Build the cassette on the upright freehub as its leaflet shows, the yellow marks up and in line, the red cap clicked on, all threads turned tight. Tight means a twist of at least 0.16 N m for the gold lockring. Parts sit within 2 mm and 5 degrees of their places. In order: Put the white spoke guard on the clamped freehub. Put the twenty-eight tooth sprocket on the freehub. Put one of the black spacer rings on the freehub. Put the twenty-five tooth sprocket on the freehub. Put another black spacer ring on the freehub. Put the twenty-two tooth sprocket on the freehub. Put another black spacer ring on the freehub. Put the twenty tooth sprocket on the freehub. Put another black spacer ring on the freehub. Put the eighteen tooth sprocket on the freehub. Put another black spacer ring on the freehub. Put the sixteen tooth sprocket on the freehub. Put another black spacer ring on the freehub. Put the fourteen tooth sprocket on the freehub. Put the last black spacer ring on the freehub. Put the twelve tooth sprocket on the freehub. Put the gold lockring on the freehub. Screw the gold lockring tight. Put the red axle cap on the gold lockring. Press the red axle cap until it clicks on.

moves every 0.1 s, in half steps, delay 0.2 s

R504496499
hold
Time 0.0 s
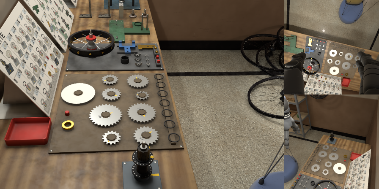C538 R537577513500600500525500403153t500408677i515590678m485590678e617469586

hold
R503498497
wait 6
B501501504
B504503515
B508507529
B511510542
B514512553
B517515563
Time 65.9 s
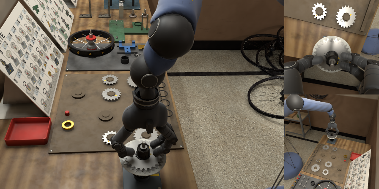C538 R511654381501600500597499525053t500463663i515538667m485538667e549523474

R503434517500498500500i500503503
R501454541500496500500t500498500e513494541
R501474566500496500500t500499499e508506562
R500494591e507514578
R500504602500496500500e508520585
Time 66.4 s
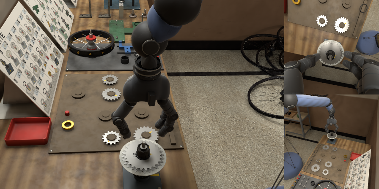C538 R511639387500600500596500526070t500453676i515546677m485546677e555517482

R503514605e508528588
R501518603503496500500e510532586
R501520603e510538586
R501522603503496500500
R500522605
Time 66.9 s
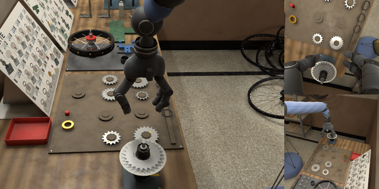C538 R510641412500600499596500529070t500453675i515546677m485546677e558522507

R501520603501498501500
R500520599501496501500
R500520596
R501520592504498501500e531516554
R500520591504498501500e545472534
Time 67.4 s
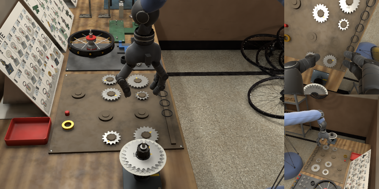C538 R509648440500600498595500532070t500453675i515546677m485546677e564535533

R500516593503498500500e551460528
R501516600501496501500e548488542
R500520605501496501500e544508552
R499524606e541508547
R499528600501498501500e540502537
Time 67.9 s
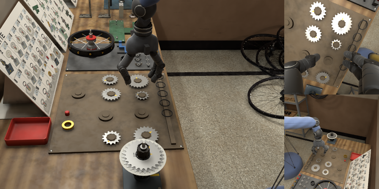C538 R509654466500600500594500535070t500453675i515546677m485546677e577533547

R501532595501496501500
R501538581
R503544559501498501500
R503544537
R501534516
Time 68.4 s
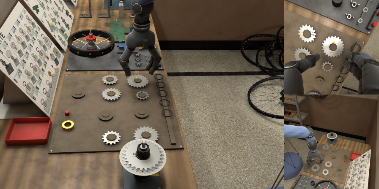C538 R508665494500600499593501538070t500453675i515546677m485546677e588534557

R501522504
R504512501
R504504499
hold
R503498500
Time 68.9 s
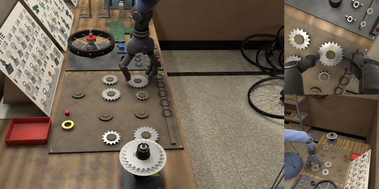C538 R508673498499600500592501538070t500453675i515546677m485546677e587537559

hold
R503496500500498500500
hold
R501496499500500500500
hold
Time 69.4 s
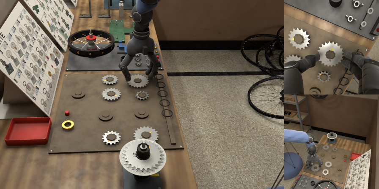C538 R508673498499600500592501539070t500453675i515546677m485546677e587537559

hold
hold
R501506501
R501514501
R501514501
R503508500
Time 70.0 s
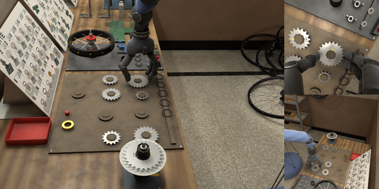C538 R508673498499600500592501539070t500453675i515546677m485546677e586538559

hold
R503502500t500503495i500496494m500496494
Rt500502500i500498500m500498500
R503504500t500506500i500496500m500496500
Rt500506499i500495500m500495500
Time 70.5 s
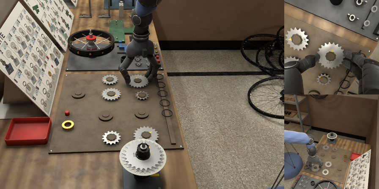C538 R508676498499600500592501539069t500453674i515545676m485545676e586539559

Rt500507497m500495498
Ri500494498m500495498
Rt500508498m500494499
Rt500509498i500494499
hold
